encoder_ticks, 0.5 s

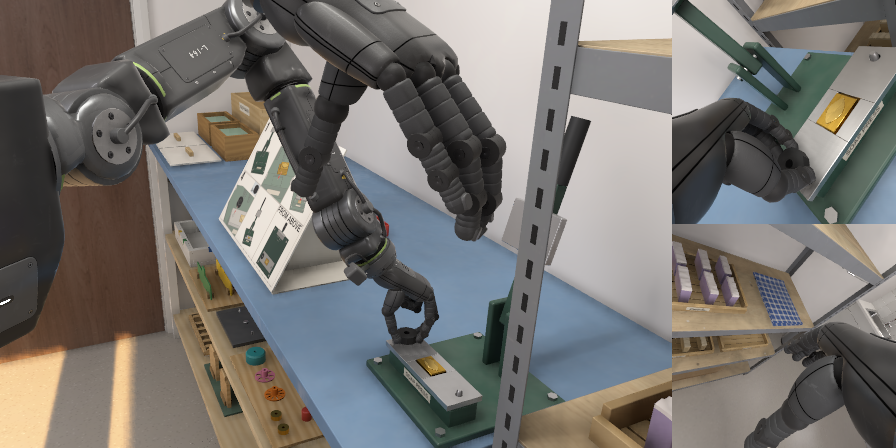R joints 147 4 -114 92 110 -69 79, 469 74 432, 0 0 -100, 100 0 0, 81, tips 13 -10 103, 18 89 104, 3 90 105, -11 90 102, -24 88 86. L joints 10 111 -60 119 16 -29 111, 334 522 64, 0 0 -100, -85 -52 0, 20, tips 22 -20 104, 21 -53 106, 4 -53 104, -8 -35 47, -18 -35 43. Torso joints 809. Base. Camera 582 -207 532, -42 83 -36, 89 46 1
3716,2097,754,3090,3305,1267,2950,81,13,-10,103,18,89,104,3,90,105,-11,90,102,-24,88,86,2157,3311,1360,3406,2225,1714,3308,20,22,-20,104,21,-53,106,4,-53,104,-8,-35,47,-18,-35,43,809,0,0,2048

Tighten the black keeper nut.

3716,2092,755,3085,3306,1266,2951,81,13,-10,103,18,89,104,3,90,105,-11,90,102,-24,88,86,2163,3315,1345,3391,2197,1766,3292,3,9,-50,92,18,-37,100,5,-41,99,-9,-36,47,-18,-34,44,809,0,0,2047
